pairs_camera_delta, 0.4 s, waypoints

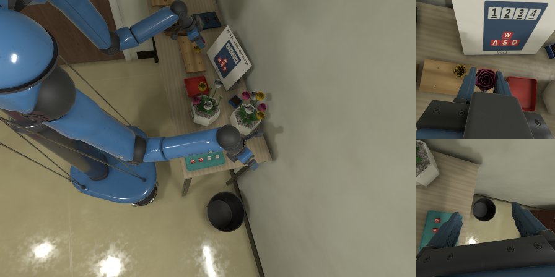R 146 73 890, 38 34 86, 57 64 -51, 94. L -35 -486 1163, 39 24 89, 22 92 -34, 35. Base. Camera 1856, 14 -37 -92

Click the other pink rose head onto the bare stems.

R: position x=+0 y=+0 z=+0 | L: position x=+38 y=+94 z=-108 rotation rx=+0.0 ry=+0.1 rz=-0.1 grip=-10 | base forward=+0 left=+0 turn_left=+0.0
